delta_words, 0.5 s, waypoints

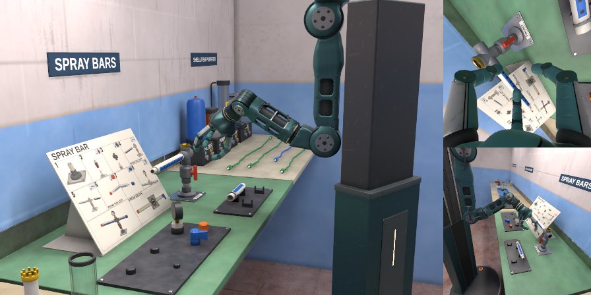R -56 309 1502, -52 82 24, 6 31 -95, 58, tips 0 -38 152, 32 19 153, -32 19 152. Base. Camera 504, 0 20 98, 100 1 0

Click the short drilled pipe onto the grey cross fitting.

R right 99 up 12 away 37 tipnear 12 ccw 2 tipright 28 close 1t500500500i500500500m500500500 B500500500
